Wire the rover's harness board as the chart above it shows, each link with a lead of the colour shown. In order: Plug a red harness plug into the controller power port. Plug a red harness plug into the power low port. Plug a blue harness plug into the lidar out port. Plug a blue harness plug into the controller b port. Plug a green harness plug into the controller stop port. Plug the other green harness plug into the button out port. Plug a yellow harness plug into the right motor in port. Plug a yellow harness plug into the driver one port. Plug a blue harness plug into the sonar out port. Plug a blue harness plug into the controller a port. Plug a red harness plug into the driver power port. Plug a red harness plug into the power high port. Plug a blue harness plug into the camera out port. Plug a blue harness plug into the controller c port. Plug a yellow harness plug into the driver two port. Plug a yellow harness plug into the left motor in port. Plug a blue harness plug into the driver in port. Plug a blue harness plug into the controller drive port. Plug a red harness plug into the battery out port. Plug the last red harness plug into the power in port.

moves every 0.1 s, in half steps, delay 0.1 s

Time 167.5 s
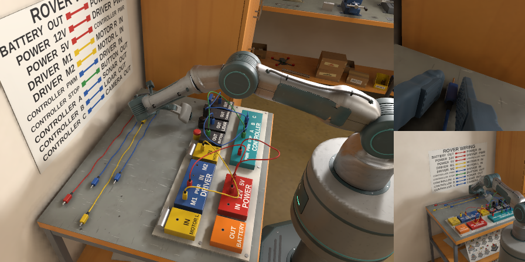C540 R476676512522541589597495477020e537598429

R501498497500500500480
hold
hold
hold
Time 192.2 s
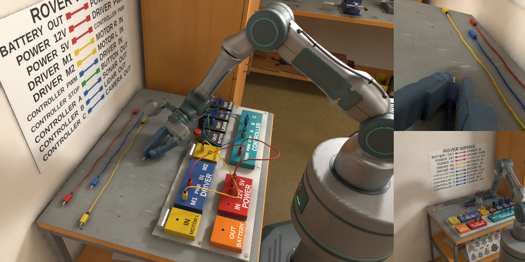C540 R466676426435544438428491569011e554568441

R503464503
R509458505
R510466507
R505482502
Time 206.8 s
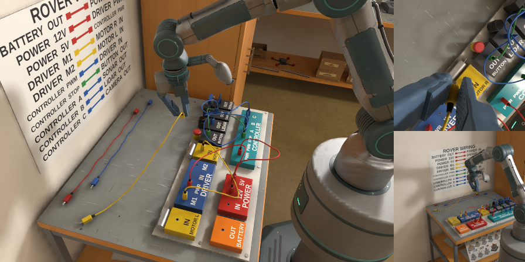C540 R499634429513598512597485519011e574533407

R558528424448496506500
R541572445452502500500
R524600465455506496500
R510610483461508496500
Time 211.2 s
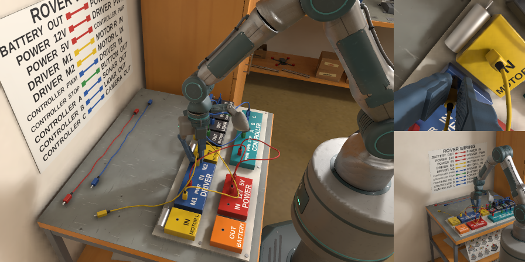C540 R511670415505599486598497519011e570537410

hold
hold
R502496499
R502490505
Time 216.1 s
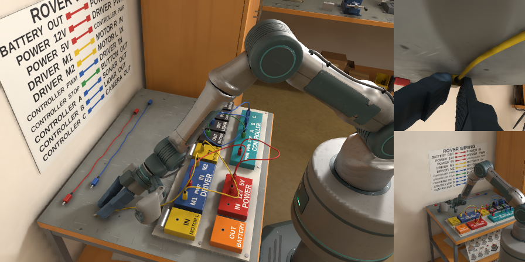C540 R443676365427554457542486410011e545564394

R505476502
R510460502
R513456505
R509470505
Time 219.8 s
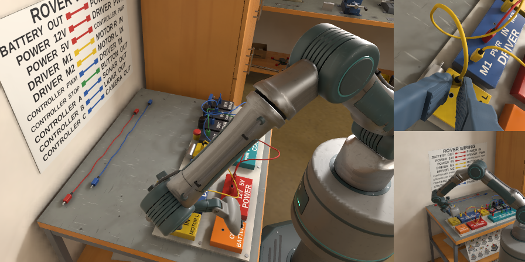C540 R497664363505583555599491505011e561553361

R503498503
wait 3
R504498498
R505500496
R506500493503500501500
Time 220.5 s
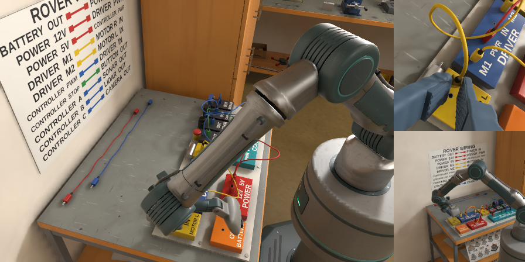C540 R497664363505583555599491505011e561553360

R507502490
R507502490
R508502492
R506502493
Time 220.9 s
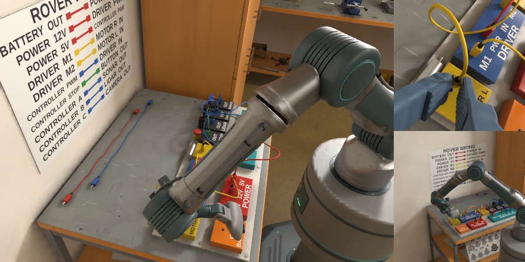C540 R498665361505582557599491505011e561554359

R506504493502498499500
R503506497
R503508501500500500500
R502508504
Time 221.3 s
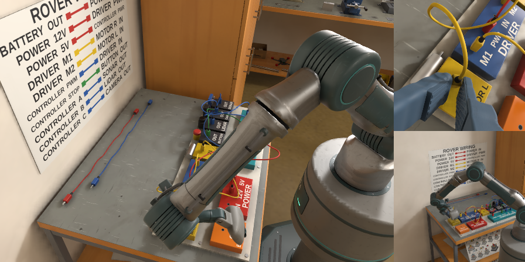C540 R498667359505582557599490505011e561555358

R503506501493502499500
R502506499484502498500
R503504497478502499500
R503504497476502500500
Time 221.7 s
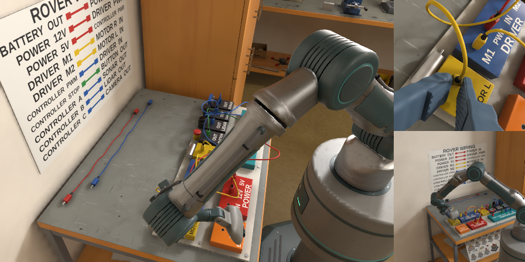C540 R498668359506586551599490505011e561553360

R503504497473502499500
R503504497471502498500
R504506498469504499500
R504506498471504498500
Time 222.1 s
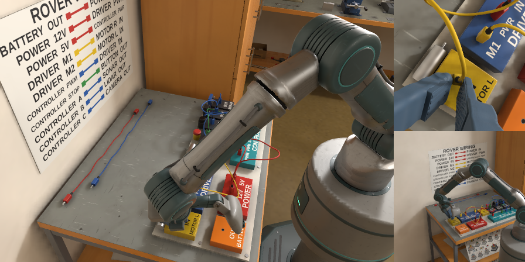C540 R498668358507594534599491505011e562549367

R504508498478502499500
R504512500
R505516502
R503518503
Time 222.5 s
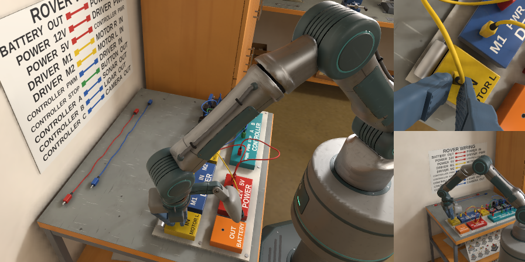C540 R498668358507597523600492505011e563547370

R503512503
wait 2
R503506503
R503502503497500499510
R503500503497500499509
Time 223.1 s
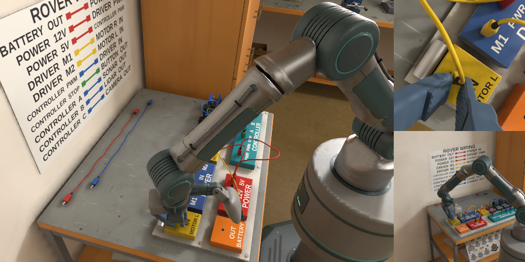C540 R498669358507597522599491505011e562547370

R503500503499500498500
R503500501
R502496499
R505488496
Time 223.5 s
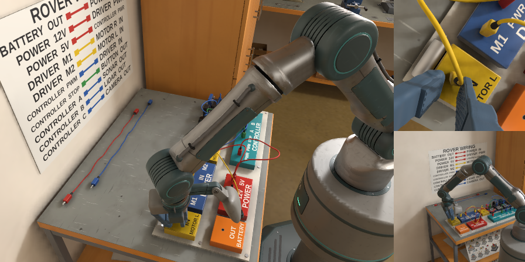C540 R498670358508597522599490505020e562547370

R507478490498500501506
R508460483497500503500
R504442479494498507500
R502416471485498507500
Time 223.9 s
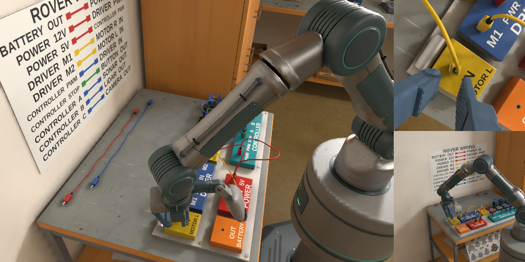C540 R499662354505598520600493506026e567543370

R503398463476500506500
R499384459472502506500
R493382459468504506500
R472388475464506507500
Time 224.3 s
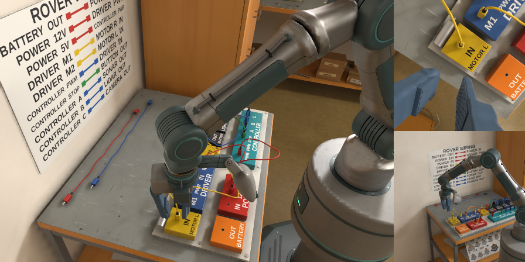C540 R499642347501600504600498506026e575535374

R447404499463510506500
R423448530462516499500
R410494553463518495500
R407528567462520493500
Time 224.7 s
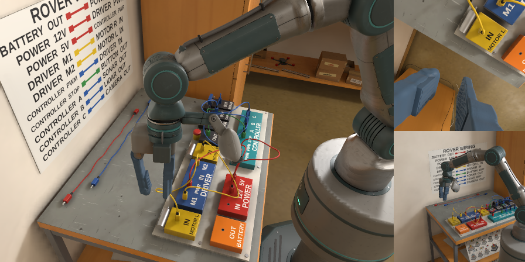C540 R487627349499597478600501497026e576532382

R414540571460518494500
R418546572460518498500
R421546573461518500500
R421548574460516504500
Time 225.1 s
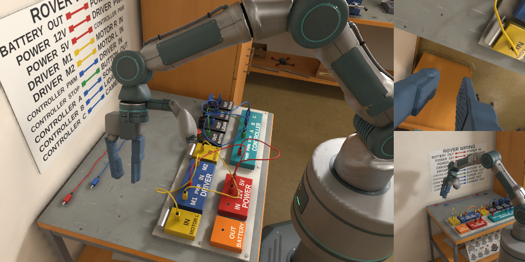C540 R466637365497586448598493484026e556548398

R423552578461516506500
R428554578463516510500
R430556579464516512500
R435560581467518515500
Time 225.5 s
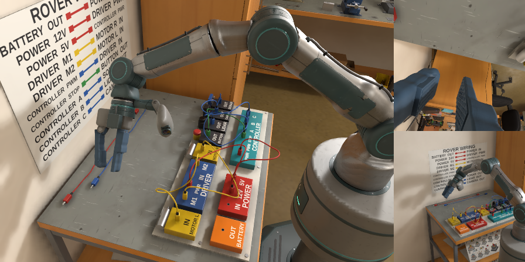C540 R450648382486568428597493476026e545567413

R440564581471516517500
R447566572477514517500
R454568560482512514500
R471562539489510509500
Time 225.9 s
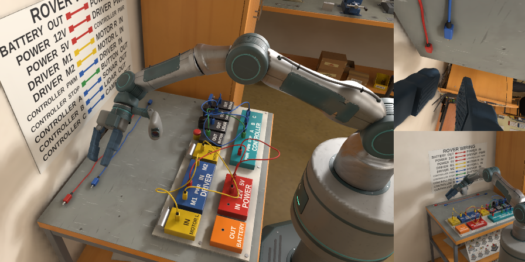C540 R439660396474553420595498468026e540583423

R487550521
R496526506499504503500
hold
hold
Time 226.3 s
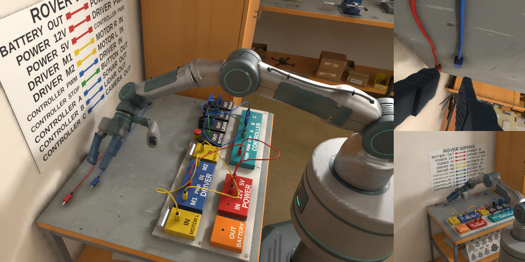C540 R436669401469549419594500465026e537596427

hold
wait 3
R503498497
hold
hold
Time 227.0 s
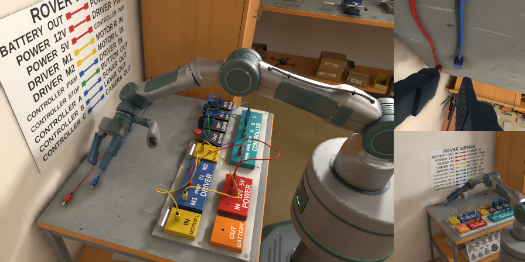C540 R436669400469550419593500464026e537595427

hold
R497508484500500500494
R491520469
R489526461
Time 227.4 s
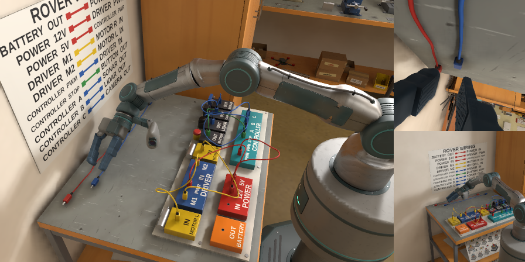C540 R435670399469550419593500464024e537596426

R490520467498500501500
R496516480
R500514489
R500508496
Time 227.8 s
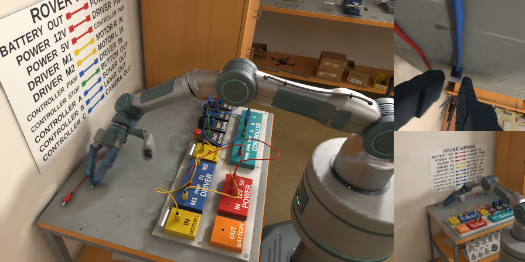C540 R433675393469549418594500465020e535601423

R500504500
R499500503
R498502501
hold
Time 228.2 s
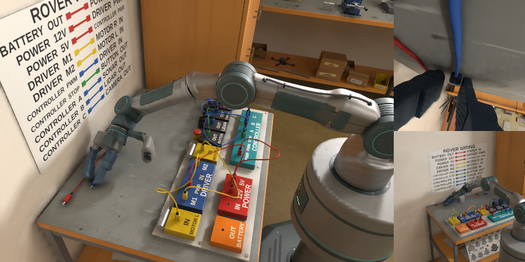C540 R432676392469549418594500465020e535604423

hold
R500502500502502499480
hold
hold
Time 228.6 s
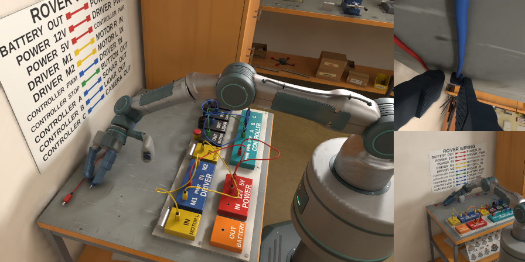C540 R432676392469549418593500464018e535604423

hold
R503496501
R503482501
R504466505
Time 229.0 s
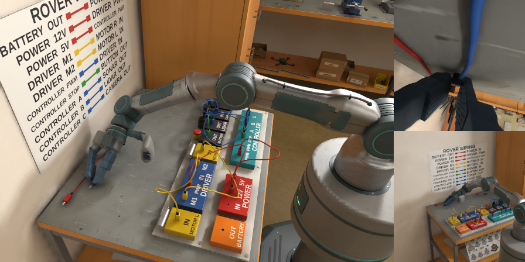C540 R432676393469549419593499464012e535603423

R506454508
R506464508
R504480505
hold
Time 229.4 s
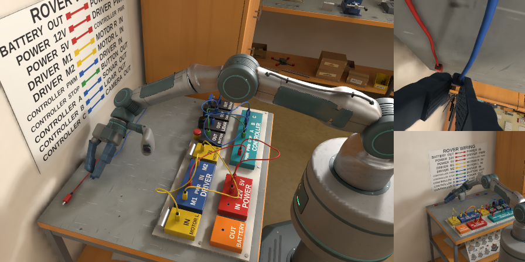C540 R432669394469550419593500464012e536597423

hold
R506474508
R511446519502504495500
R522418530507508486500
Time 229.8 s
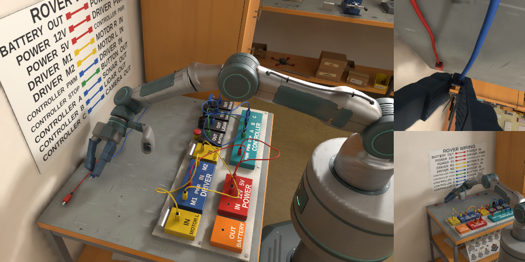C540 R433666395469549419593499464012e537593424

R532404532511510475500
R546398530514512467500
R559402524515514460500
R575412517518518457500
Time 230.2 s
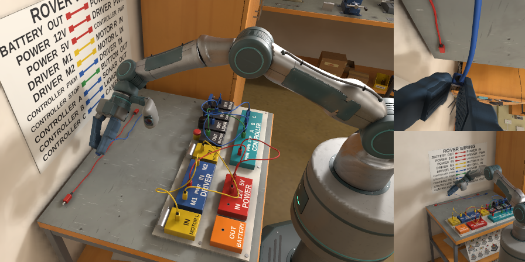C540 R439649401471559425589487456012e542576424

R587424509521520453500
R597434501525520452500
R603446496526522451500
R606456492529524452500
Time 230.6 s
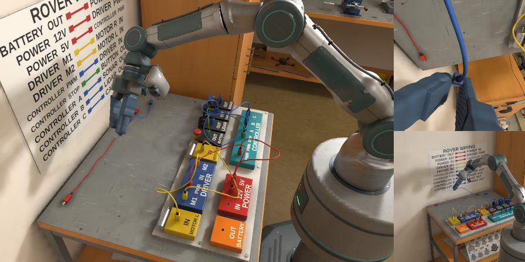C540 R459631403484579440571467437012e558549417

R609460489530526454500
R612466487533526457500
R614474486535526460500
R614492486537526460500
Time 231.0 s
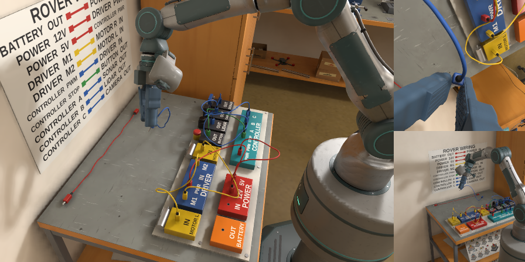C540 R479625402499591458547463420012e568538410

R611514490539524459500
R595550493539522461500
R575582495539520461500
R548606499538516463500
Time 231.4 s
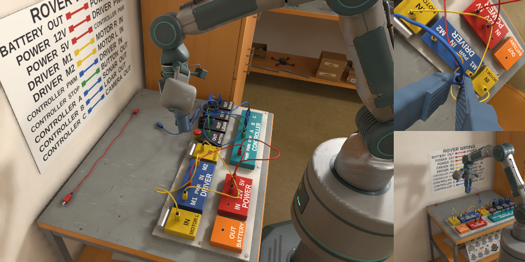C540 R503630399522596485519480404012e574532401

R525612502534512467500
R513610501522506475500
R509602500509502481500
R507578501503500488500
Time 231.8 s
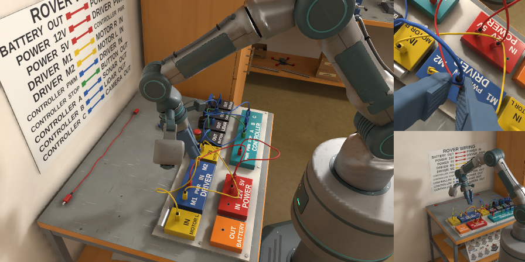C540 R507651399541591501510497401011e561543398

R505554502500500491500
R503526501
hold
R503498501
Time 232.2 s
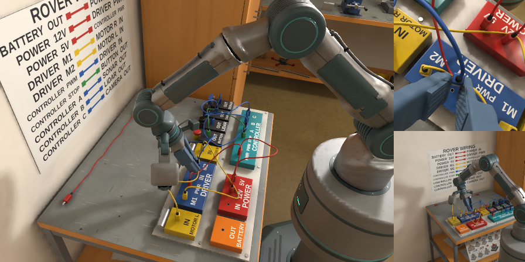C540 R508664399548587502509497400011e553552397

hold
hold
hold
R501498502
R502498504
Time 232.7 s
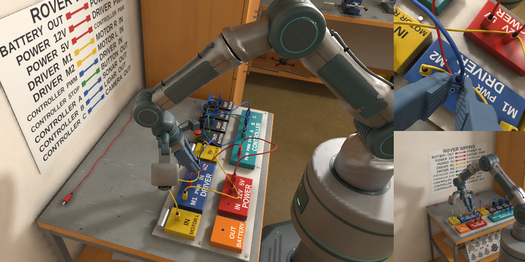C540 R508664399548588502509497400011e553552397

hold
hold
hold
R502472499
R502444499
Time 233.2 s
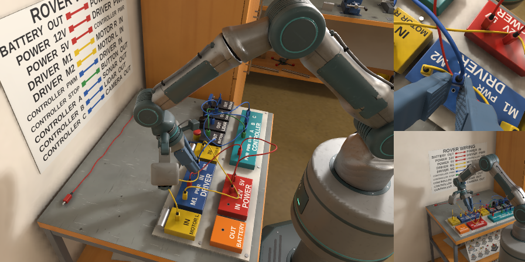C540 R508664399548588502509497400011e553552397

R503430501
R499438503
R487468499500502500500
R472502497501504502500
